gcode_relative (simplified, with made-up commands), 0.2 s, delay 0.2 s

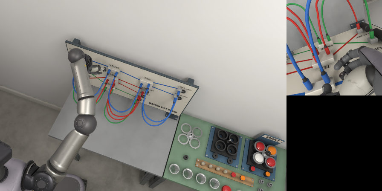R 604 -283 364, 25 -86 -45, 13 49 -86, 18, tips 13 18 92, 14 61 92, 5 37 62, -8 34 56. Base. Camera -23 -455 1443, 45 -3 -89, 15 -98 11

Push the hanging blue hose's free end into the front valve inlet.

G91 G1 X-27.5 Y5.2 Z21.7 A4.2 B0.7 C0.8 S25.7
